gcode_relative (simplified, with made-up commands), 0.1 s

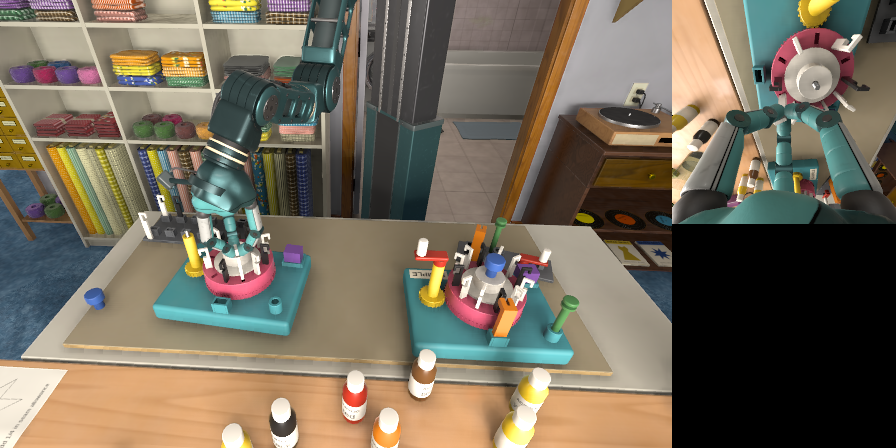R 489 336 162, 1 -1 -100, -93 -36 0, 1, tips 0 -8 152, 7 4 152, -9 5 152. Base. Camera 570 830 559, -39 -70 -59, -87 49 0

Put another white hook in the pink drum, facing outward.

G91 G1 X0.2 Y0.1 Z-2.2 A0.0 B0.0 C0.0 S0.0
